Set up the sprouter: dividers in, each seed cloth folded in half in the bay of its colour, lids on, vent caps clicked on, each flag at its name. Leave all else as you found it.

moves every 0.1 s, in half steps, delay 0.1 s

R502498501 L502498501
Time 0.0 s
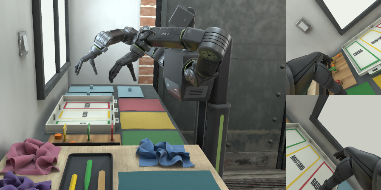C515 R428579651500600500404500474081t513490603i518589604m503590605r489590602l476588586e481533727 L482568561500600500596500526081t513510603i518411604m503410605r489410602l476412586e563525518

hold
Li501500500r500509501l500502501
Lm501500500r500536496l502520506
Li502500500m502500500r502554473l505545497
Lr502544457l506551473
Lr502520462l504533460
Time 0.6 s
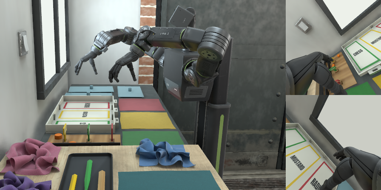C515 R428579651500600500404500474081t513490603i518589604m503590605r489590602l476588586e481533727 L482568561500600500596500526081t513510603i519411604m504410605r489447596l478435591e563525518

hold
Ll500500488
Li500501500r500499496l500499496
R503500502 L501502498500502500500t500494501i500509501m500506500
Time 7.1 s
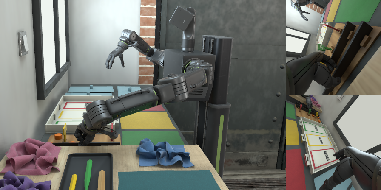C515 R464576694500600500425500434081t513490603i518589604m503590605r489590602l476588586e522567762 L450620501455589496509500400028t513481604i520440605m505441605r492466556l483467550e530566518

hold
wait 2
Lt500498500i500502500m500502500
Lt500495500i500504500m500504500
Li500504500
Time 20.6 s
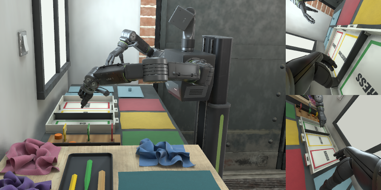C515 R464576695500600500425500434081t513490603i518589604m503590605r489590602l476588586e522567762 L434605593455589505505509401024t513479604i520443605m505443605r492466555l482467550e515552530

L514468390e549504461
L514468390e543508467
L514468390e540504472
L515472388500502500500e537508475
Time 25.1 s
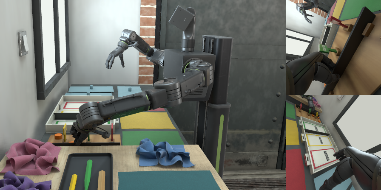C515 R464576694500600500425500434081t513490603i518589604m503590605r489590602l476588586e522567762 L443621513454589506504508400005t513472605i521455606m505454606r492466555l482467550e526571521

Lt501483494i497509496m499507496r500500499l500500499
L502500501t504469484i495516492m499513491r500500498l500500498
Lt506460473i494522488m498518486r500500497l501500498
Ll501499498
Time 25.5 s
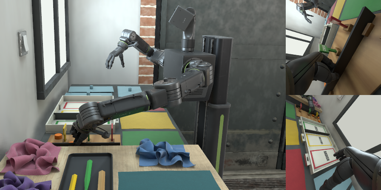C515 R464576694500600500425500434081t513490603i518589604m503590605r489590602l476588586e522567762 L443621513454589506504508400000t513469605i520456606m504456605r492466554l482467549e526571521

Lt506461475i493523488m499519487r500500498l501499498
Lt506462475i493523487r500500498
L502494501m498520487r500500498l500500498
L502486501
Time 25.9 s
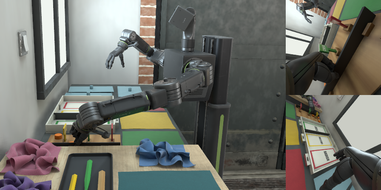C515 R464576694500600500425500434081t513490603i518589604m503590605r489590602l476588586e522567762 L443621514454589506504508400000t513468604i521457606m505456605r492466551l483466547e526571521

L502474501r500500498l500500498e498480499
L503462500
L503448500
L503434500r500499498l500499499
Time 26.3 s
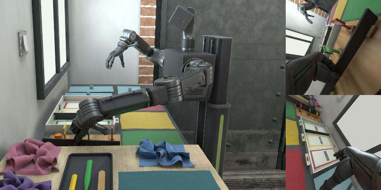C515 R464576694500600500425500434081t513490603i518589604m503590605r489590602l476588586e522567762 L443617513454589505504508400000t513469604i521457606m505456605r492467549l482466544e526568520

L504424498
L504418498
L501416506e502460501
L498416520e504454501
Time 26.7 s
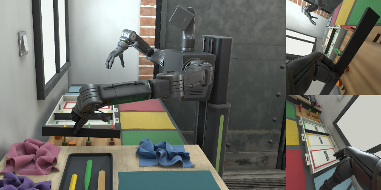C515 R464576694500600500425500434081t513490603i518589604m503590605r489590602l476588586e522567762 L443605513454589505504508400000t512469604i521457606m505456605r492466548l482465544e527563519

L495430545
L492454573
L489476595
L487490608
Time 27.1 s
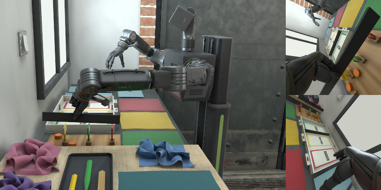C515 R464576694500600500425500434081t513490603i518589604m503590605r489590602l476588586e522567762 L442594521454589505504508400000t512469604i521457606m505456605r492466548l482465544e529556518

L486496613e506488499
L485498614502500501500e498488503
L485498614e490488507
L485498614e482490512
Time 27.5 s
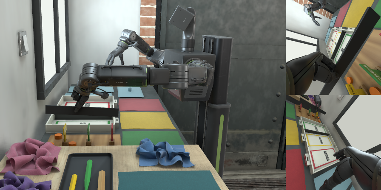C515 R464576694500600500425500434081t513490603i518589604m503590605r489590602l476588586e522567762 L439594540455589505505508400000t512469604i521457606m505456605r492466548l482465544e531554518

L485500614e477490515
L485502614e471484521
L486504613
L486504613
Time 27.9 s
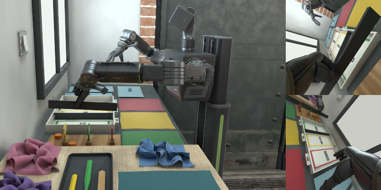C515 R464576694500600500425500434081t513490603i518589604m503590605r489590602l476588586e522567762 L436594559455589505505508400000t512469604i521457606m505456605r492466548l482465544e528552520

L486508613
L486508613e455486536
L486508613
L486508613
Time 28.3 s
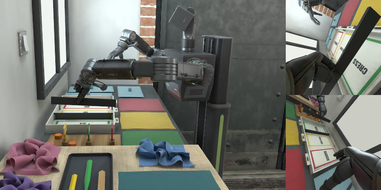C515 R464576694500600500425500434081t513490603i518589604m503590605r489590602l476588586e522567762 L433595578455589505505508400000t512469604i521457606m505456605r492466548l482465544e521550525

L486508613
L486508613e451482556
L486508613
L485508612502498501500
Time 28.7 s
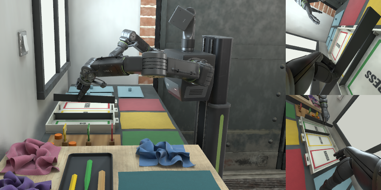C515 R464576695500600500425500434081t513490603i518589604m503590605r489590602l476588586e522567762 L430597597455589505505508400000t512469604i521457606m505456605r492466548l482465544e513547533

L485508612
L485508612e453486577
L486508610e454486583
L486506610
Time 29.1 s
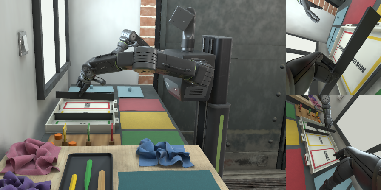C515 R464576695500600500425500434081t513490603i518589604m503590605r489590602l476588586e522567762 L427599616455589505505509401000t512469604i521457606m505456605r492466548l482465544e505544545

L486506610
L486506610t508461474m498520486r500499499l500499499
L486514603
L489524588e472514581
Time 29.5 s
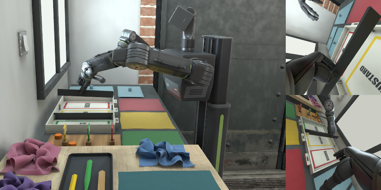C515 R464576695500600500425500434081t513490603i518589604m503590605r489590602l476588586e522567762 L425600635455589505505509401000t513469604i521457606m505456605r492465547l482465543e498543559

L494538564
L496546537
L500546514
L502536501
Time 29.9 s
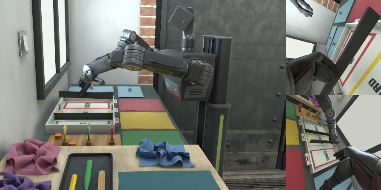C515 R464576695500600500425500434081t513490603i518589604m503590605r489590602l476588586e522567762 L423607646455589505505509401000t513469604i521457606m505456605r492465547l482464543e494546570

L503524500
hold
hold
hold
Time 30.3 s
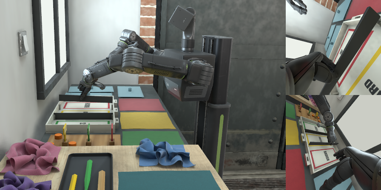C515 R464576695500600500425500434081t513490603i518589604m503590605r489590602l476588586e522567762 L423611646454589505505509401000t513469604i521457606m505456605r492465547l482464543e493549571

L502498497
hold
hold
L503500500500498500500
L501502498501498498500
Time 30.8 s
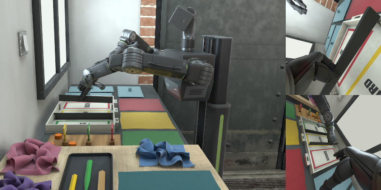C515 R464576695500600500425500434081t513490603i518589604m503590605r489590602l476588586e522567762 L423611646454589505505509401000t513469604i521457606m505456605r492465547l482464543e493550571

L502504497502496497500
L502504497503494495500
L502504497
L502502497504496498500
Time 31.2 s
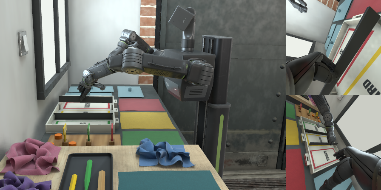C515 R464576695500600500425500434081t513490603i518589604m503590605r489590602l476588586e522567762 L423612646456590505508510401000t513469604i521457606m505456605r492465547l482464543e493550571

hold
L503500500
hold
L503498500
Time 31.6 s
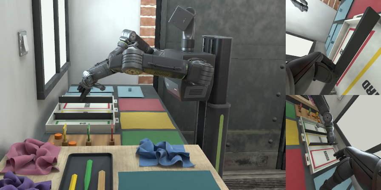C515 R464576695500600500425500434081t513490603i518589604m503590605r489590602l476588586e522567762 L423613645456590506509511401000t513469604i521457606m505456605r492465547l482464543e493550571

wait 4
L502498497
hold
hold
L504498498
hold
hold
hold
L503502500
L502506501
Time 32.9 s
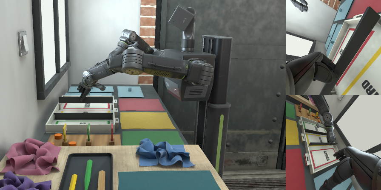C515 R464576695500600500425500434081t513490603i518589604m503590605r489590602l476588586e522567762 L423613645456590506509511401000t513469604i521457606m505456605r492465547l482464543e493550570

L502510501
L503512500
L503516500
L503516500
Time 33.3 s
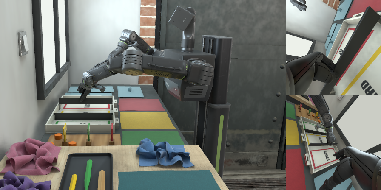C515 R464576695500600500425500434081t513490603i518589604m503590605r489590602l476588586e522567762 L423614645456590506509511401000t513469604i521457606m505456605r492465547l482464543e493552571

L503516500
L503516500
L503516500
L504518498
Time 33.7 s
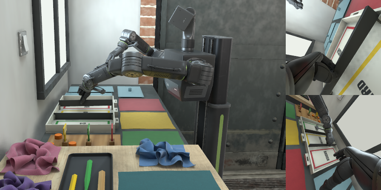C515 R464576695500600500425500434081t513490603i518589604m503590605r489590602l476588586e522567762 L423617646457590506509511401000t513469604i521457606m505456605r492465547l482464543e492554571

L504516498
L504516498
L503514500
L503514500
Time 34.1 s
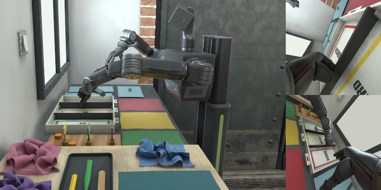C515 R464576695500600500425500434081t513490603i518589604m503590605r489590602l476588586e522567762 L423620646456590506509511401000t513469604i521457606m505456605r492465547l482464543e492556571

hold
hold
hold
hold
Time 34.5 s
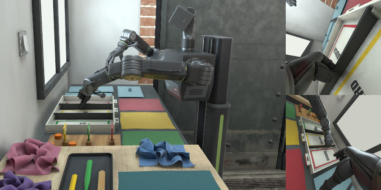C515 R464576695500600500425500434081t513490603i518589604m503590605r489590602l476588586e522567762 L423622646456590506509511401000t513469604i521457606m505456605r492465547l482464543e492557571

Lt504478491i496512495m499511494
Lt501500500i500501500m500501500
Lt500501500i500499500m500499500
Lt500501500i500498500m501498500
L501502498t500501499i500495500m500498499
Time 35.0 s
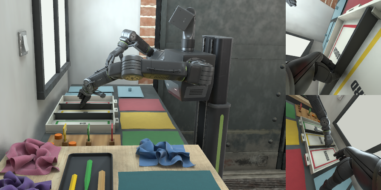C515 R464576695500600500425500434081t513490603i518589604m503590605r489590602l476588586e522567762 L423622646456590506509511401003t513471605i521456606m505455606r492465547l482464543e492557571

Lt500501500i500496500m500497500
Lt500507500i500489499m500492500r500500502l500502502
Lt500511500i501482498m500488500r500501503l500501502
Lt500508500i500486498r500501506l500501504
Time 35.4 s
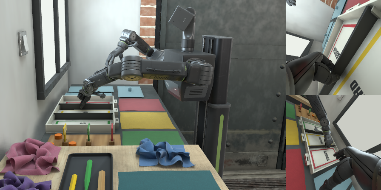C515 R464576695500600500425500434081t513490603i518589604m503590605r489590602l476588586e522567762 L423623646457590506509511401009t512474605i520453607m505451605r492465547l482465543e492557571

Lt500503500i500493499l500501502
Lt500499500i499500500l501502503
Lr500500502l501501503
Ll501500503
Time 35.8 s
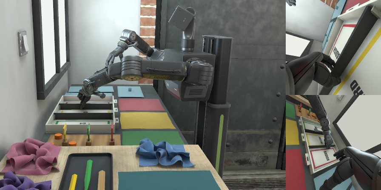C515 R464576695500600500425500434081t513490603i518589604m503590605r489590602l476588586e522567762 L423622646456590506509511401027t512480605i520441605m505441605r492466553l482468548e492557571

Lr500500502l500500502
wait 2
R503496500 L504496498e498494506
R503488500e500488500 L504490498e500484507
R504478498e500476500 L503478500e500474507
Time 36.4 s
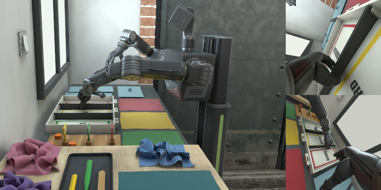C515 R464576695500600500425500434081t513490603i518589604m503590605r489590602l476588586e522567762 L423622646457590506509511401026t512480605i520441605m505441605r492466555l482468550e492557571

R502466497e498466499 L503464500e499468504
R502452497e496456499 L501450498e499460502
R501444498e494450498 L502444497e500452500
R503444500e496450499 L502446497e500452500
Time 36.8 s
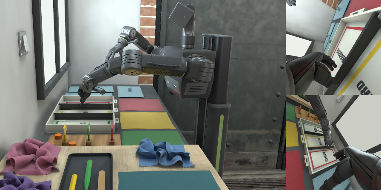C515 R464570695500600500425500434081t513490603i518589604m503590605r489590602l476588586e522563762 L423616646457590506509511401026t512480605i520441605m505441605r492466555l482468550e492551572

R503448500e498452499 L503448500e499454502
R503448500e498448499 L503446500e499452502
R504446498e500446500 L503444500e499450502
R504444498e500444500 L503444500e499450502
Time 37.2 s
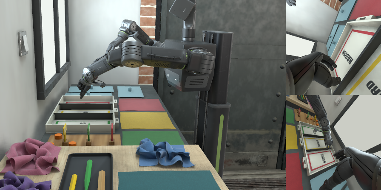C515 R464561695500600500425500434081t513490603i518589604m503590605r489590602l476588586e522554761 L423607646457590506509511401026t512480605i520441605m505441605r492466555l482468550e492543572

R504444498e500444500 L504444498e499448502
R503442500e498442499 L503444500e499448502
R503442500e498442499 L503442500e499446502
R503442500e498442499 L503442500e499446502
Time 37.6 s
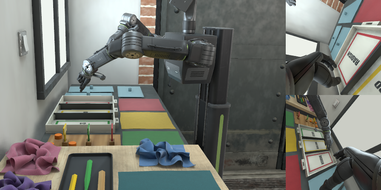C515 R464551695500600500425500434081t513490603i518589604m503590605r489590602l476588586e522545761 L423598646456590506509511401026t512480605i520441605m505441605r492466555l482468550e492533572

R504440498e498440499 L504438498e499444502
R502442497e498442499 L502442497e499446502
R502440497e498440499 L502440497e499446502
R501440498e498440499 L503440500e499446502
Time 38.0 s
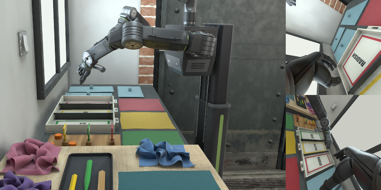C515 R464542695500600500425500434081t513490603i518589604m503590605r489590602l476588586e522535761 L423588646456590506509511401026t512480605i520441605m505441605r492466555l482468550e492523572

R503440500e500440500 L503440500e499446502
R503440500e500440500 L503438500e499444502
R504440498e500442500 L504440498e499446502
R504442498e498442499 L504442498e499446502
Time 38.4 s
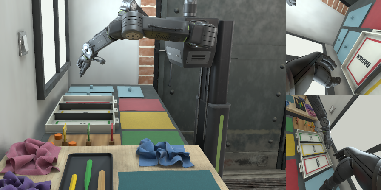C515 R464532695500600500425500434081t513490603i518589604m503590605r489590602l476588586e522525761 L423578646456590506509511401026t512480605i520441605m505441605r492466555l482468550e492514572

R504446498e500444500 L504446498e498448503
R504454498e504446501 L503452500e498452503
R503464500e504456501 L503462500e498466503
R503476500 L503476500
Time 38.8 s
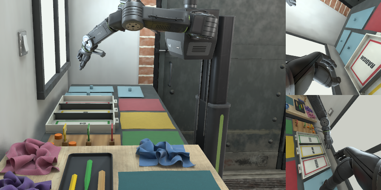C515 R464523695500600500425500434081t513490603i518589604m503590605r489590602l476588586e522516761 L423570646456590506509511401026t512480605i520441605m505441605r492466555l482468550e492504572

hold
hold
hold
hold
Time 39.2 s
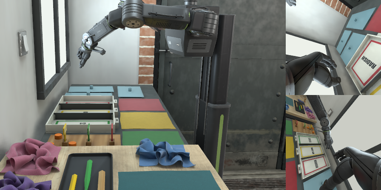C515 R464521695500600500425500434081t513490603i518589604m503590605r489590602l476588586e522512762 L423568646457590506509511401026t512480605i520441605m505441605r492466555l482468550e492502572

R504496498
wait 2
B500508500
B499524500
B498539500
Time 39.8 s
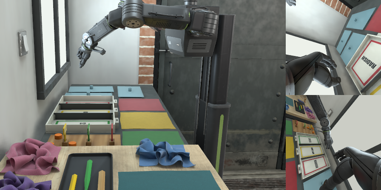C515 R464521695500600500425500434081t513490603i518589604m503590605r489590602l476588586e523512761 L423568645457590506509511401026t512480605i520441605m505441605r492466555l482468550e492502571

B498548500
B498548500
B498540499
B499523499
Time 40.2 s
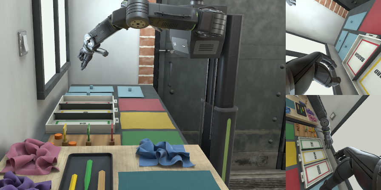C515 R470521675499600500425500434081t513490603i518589604m503590605r489590602l476588586e528512743 L429567626456590507509512401026t512480605i520441605m505441605r492466555l482468550e498501553

hold
hold
hold
hold
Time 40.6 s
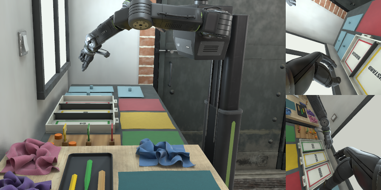C515 R471521672500600500425500434081t513490603i518589604m503590605r489590602l476588586e531513738 L430568623457590506509511401026t512480605i520441605m505441605r492466555l482468550e499502549

hold
hold
hold
hold
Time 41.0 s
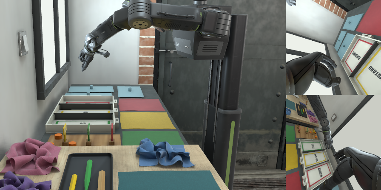C515 R472521671500600500425500434081t513490603i518589604m503590605r489590602l476588586e530512738 L431567622456590506509512401026t512480605i520441605m505441605r492466555l482468550e499501548

hold
hold
hold
hold
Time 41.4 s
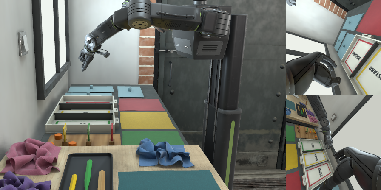C515 R471521672500600500425500434081t513490603i518589604m503590605r489590602l476588586e530512738 L430568623457590506509511401026t512480605i520441605m505441605r492466555l482468550e499502548

hold
Rr500499500
Ri501500500m501500500r500483501l501493503
Ri502500500r501456489l503469505
